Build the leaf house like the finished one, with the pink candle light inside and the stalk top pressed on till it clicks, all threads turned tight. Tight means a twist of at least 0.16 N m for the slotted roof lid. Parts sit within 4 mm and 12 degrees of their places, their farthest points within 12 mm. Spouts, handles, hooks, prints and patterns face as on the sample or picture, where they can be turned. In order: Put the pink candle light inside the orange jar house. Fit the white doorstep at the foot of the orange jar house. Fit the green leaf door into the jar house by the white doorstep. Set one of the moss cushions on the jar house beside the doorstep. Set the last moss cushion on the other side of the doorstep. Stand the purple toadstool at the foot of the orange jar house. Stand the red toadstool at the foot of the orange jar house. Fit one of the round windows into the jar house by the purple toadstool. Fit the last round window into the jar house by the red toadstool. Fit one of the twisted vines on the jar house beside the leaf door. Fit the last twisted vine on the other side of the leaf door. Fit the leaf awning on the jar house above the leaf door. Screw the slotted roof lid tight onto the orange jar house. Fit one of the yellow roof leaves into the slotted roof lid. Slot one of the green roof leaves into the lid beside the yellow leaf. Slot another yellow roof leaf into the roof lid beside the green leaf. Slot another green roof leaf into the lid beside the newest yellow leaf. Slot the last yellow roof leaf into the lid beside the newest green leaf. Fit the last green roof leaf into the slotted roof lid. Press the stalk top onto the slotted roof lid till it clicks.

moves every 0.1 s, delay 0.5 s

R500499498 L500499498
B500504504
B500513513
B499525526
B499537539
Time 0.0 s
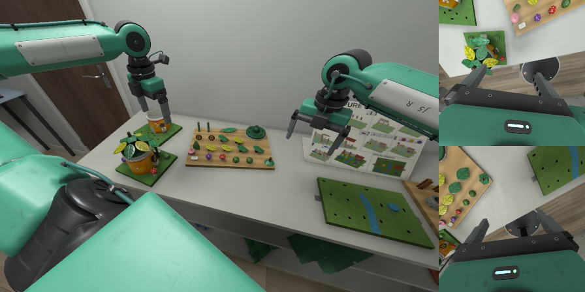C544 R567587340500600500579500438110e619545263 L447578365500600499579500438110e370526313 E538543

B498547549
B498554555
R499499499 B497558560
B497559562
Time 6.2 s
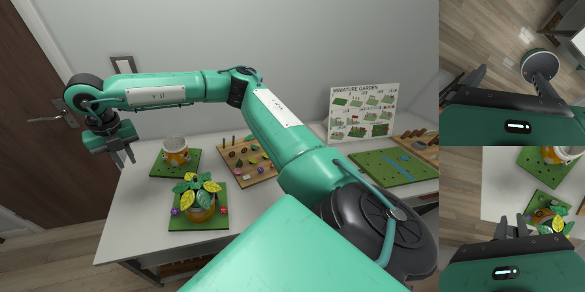C543 R437597333499600500583500555022e524552367 L354578213501600499580500561110e384526125 E462542

R557518521500504500500
R556517521500503500500
R556518520500503499500
R556518520500504499500
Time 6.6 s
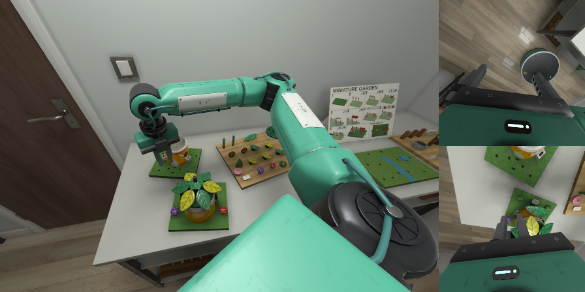C543 R461606342499600501586500551022e550557369 L354578213501600499580500561110e384526125 E462542

R555518520500504500500e557504476
R553519519500503500500
R549519518500503500500
R545519516500503500500
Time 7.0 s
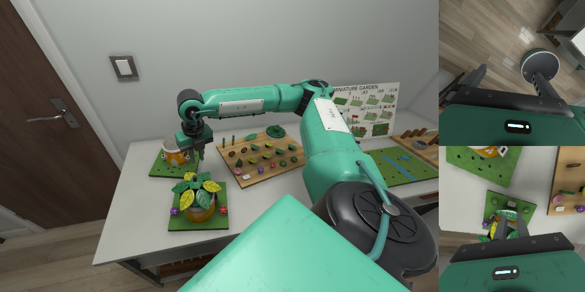C543 R485614351499600501589500546022e578562364 L353578213501600499580500561110e384526125 E462542

R536517513500502499500
R526516510500502499500
R515513506 L500500499
R506510502
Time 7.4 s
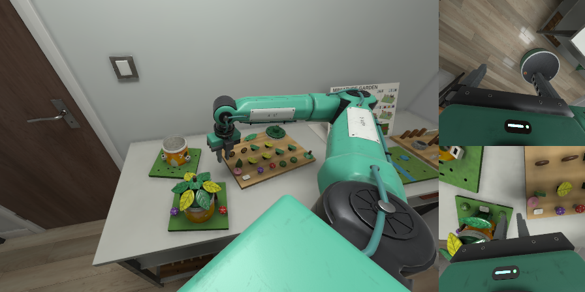C543 R508623360499600500591501541022e602564353 L353578213501600499580500561110e383526125 E462542

R502505499
hold
hold
hold
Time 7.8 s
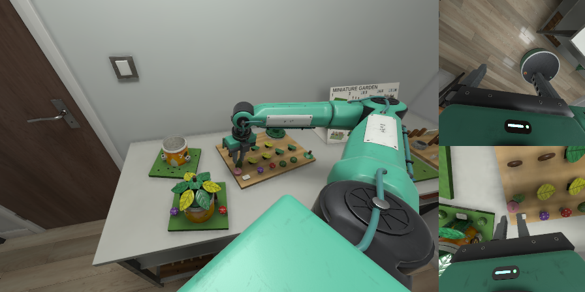C543 R520630365500600500592500539022e611565345 L353578213501600499580500561110e383526125 E462542

hold
hold
R500499499
hold
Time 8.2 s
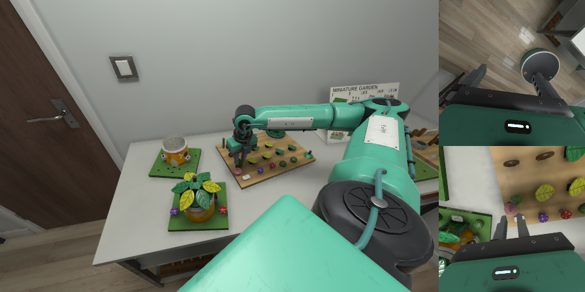C543 R521631365500600500592500539022e612565345 L353578213501600499580500561110e383526125 E462542

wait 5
R499506499
R498513498500500501500
R499520498
R500522499
R500518500
R500511500
R501505499
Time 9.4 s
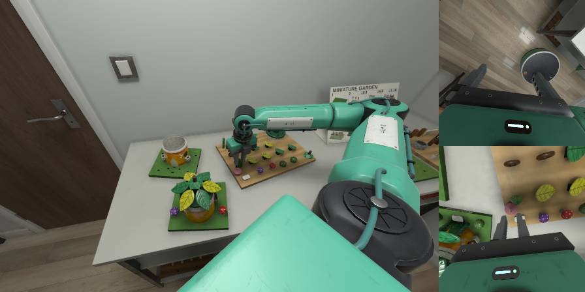C543 R520633364500600500592500539022e611566346 L353578213501600499580500561110e383526125 E462542

R501501499
hold
R501499500500500500485
hold
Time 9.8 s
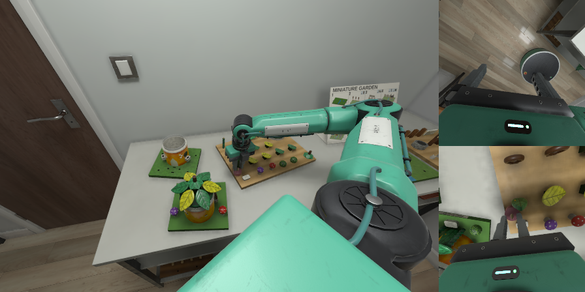C543 R520642364499600500592501539022e610568346 L353578213501600499580500561110e383526125 E462542

hold
R500499499500500500497
hold
hold
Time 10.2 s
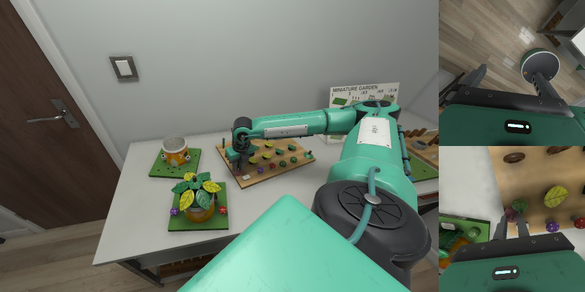C543 R520643364499600500592501539022e610568346 L353578213501600499580500561110e383526125 E462542

hold
R501492500
R500483500
R498472500
R494463501
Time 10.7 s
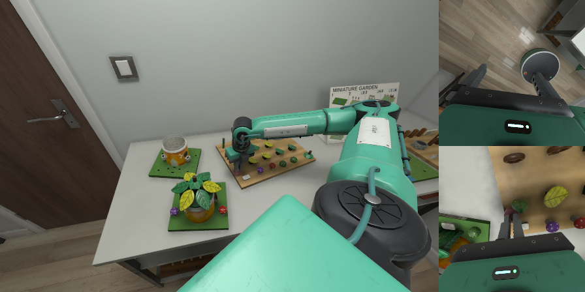C543 R520643364499600500592501539007e610568346 L353578213501600499580500561110e383526125 E462542

R483456505e487491512
R472455509e474490520
R461461514500499500500e463492526
R453470516e454493528
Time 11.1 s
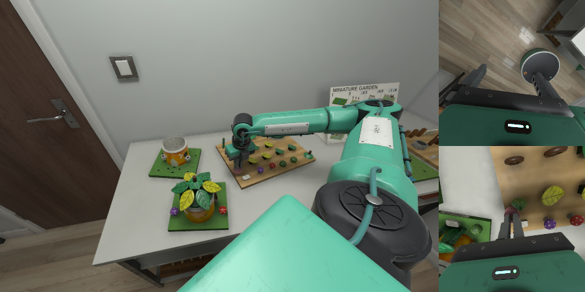C543 R519636364499600500592501539007e610567346 L353578213501600499580500561110e383526125 E462542

R448478517500499500500
R447485517
R446490517501499500500
R446492518
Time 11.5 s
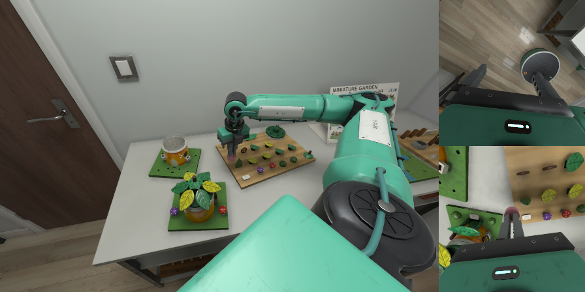C543 R510619368499600500592501539007e605564351 L353578213501600499580500561110e383526125 E462542

R446494518e445494513
R448496517500499500500
R452497516
R457499515501499501500
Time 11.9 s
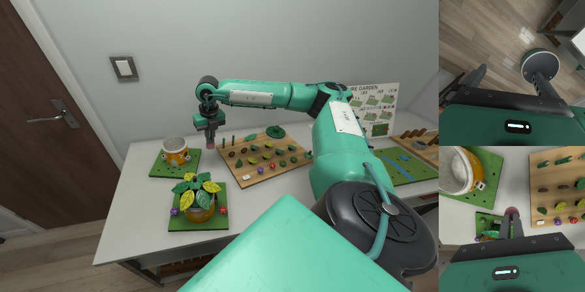C543 R484610377500600500591500541007e577561365 L353579213501600499580500561110e384526125 E462542

R465502513
R475505510
R487507506
R496508502
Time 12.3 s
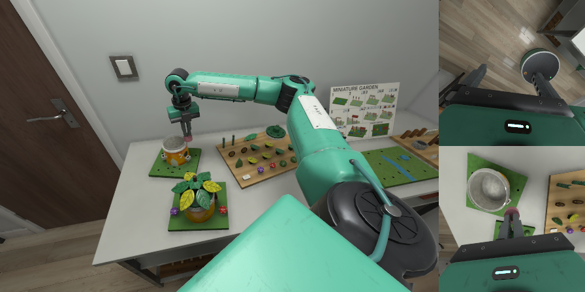C543 R461608384500600499591500541007e553559369 L354578213501600499580500561110e384526125 E462542

R501505500
R502502500
hold
hold
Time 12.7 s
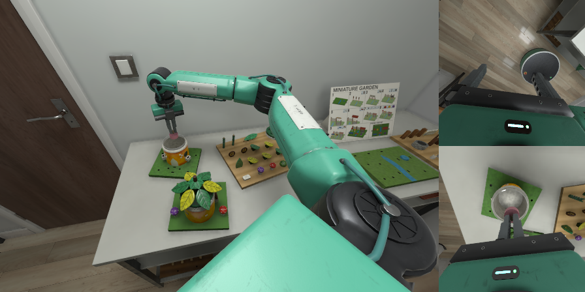C543 R449610389500600500591500542007e541560369 L354578213501600499580500561110e384526125 E462542

hold
hold
R502499500
hold
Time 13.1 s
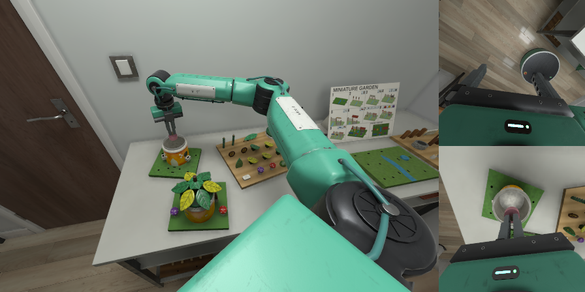C543 R449611389499600500591500542007e541560369 L354578213501600499580500561110e384526125 E462542

R502499500
hold
hold
hold
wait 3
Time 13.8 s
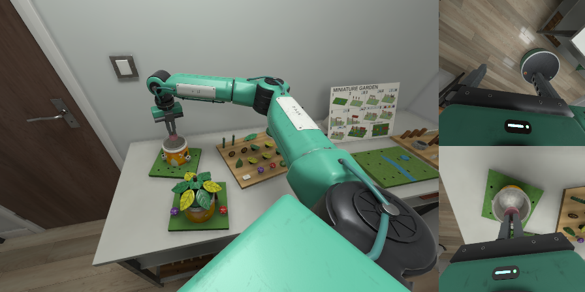C543 R449611389499600500591500542007e541560369 L354578213501600499580500561110e384526125 E462542

R501505499
R500514499499500500500
R500524499
R501532499
R501537499
R501537499
R502534500
R502530500
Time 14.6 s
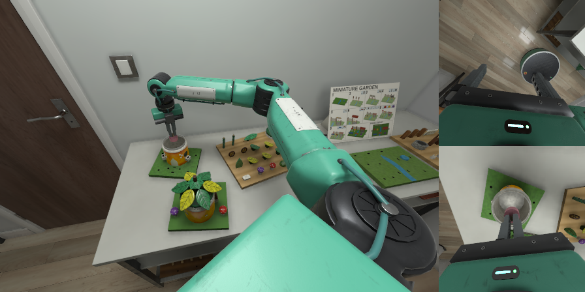C543 R449616389499600500591501542007e540563370 L354578213501600499580500561110e384526125 E462542

R501522500
R501514499
R501509499
R501505499
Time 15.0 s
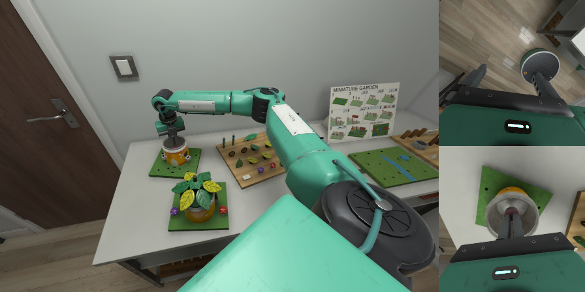C543 R448632388500600499591501542007e540571369 L354578213501600499580500561110e384526125 E462542

R501502500
hold
hold
hold
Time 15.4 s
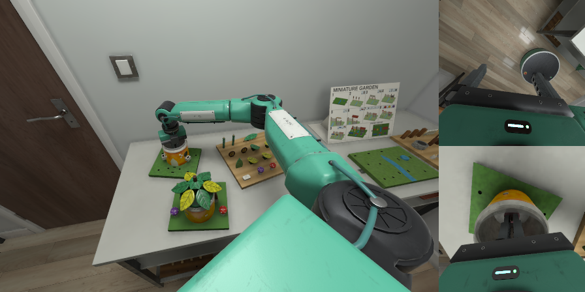C543 R449641389500600499591501542007e540574369 L354578213501600499580500561110e384526125 E462542

hold
R501500500499500500509
hold
hold
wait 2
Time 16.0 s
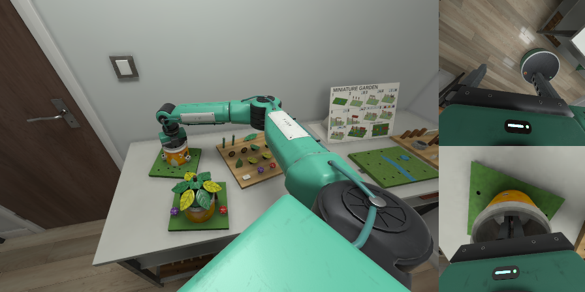C543 R449642389499600500591501542007e539575369 L354578213501600499580500561110e384526125 E462542

hold
R501491500
R501480500
R501467499
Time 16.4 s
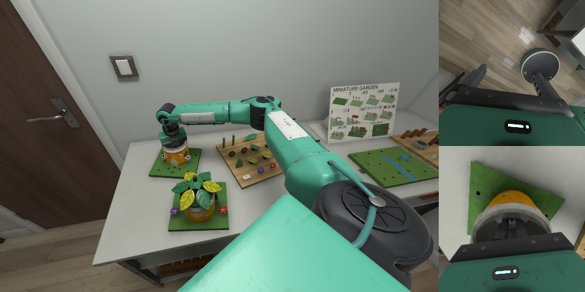C543 R448643389500600499591501542016e539575369 L354578213501600499580500561110e384526125 E462542

R503456498
R510449496501500501500e512474502
R520452493501500501528
R538471486502500501500
R553493480503501501500
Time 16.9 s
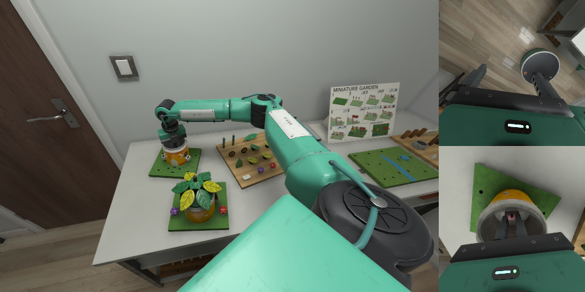C543 R448635389500600499591501542016e540571369 L354578213501600499580500561110e384526125 E462542

R560505478504501501500
R560511478503501502500
R559514477503501502500
R559515476503501501500
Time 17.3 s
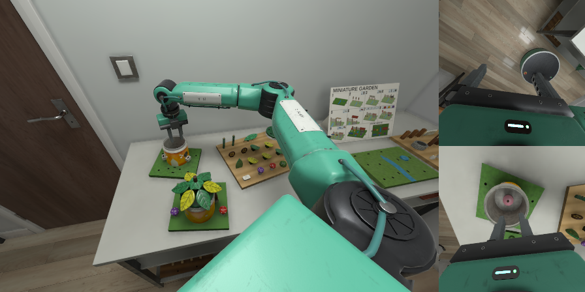C543 R457617385498600501591501542044e551563370 L354579213501600499580500561110e384526125 E462542

R558516477503501501500
R558516478503501501500
R556517478503500501500
R553518479503500501500
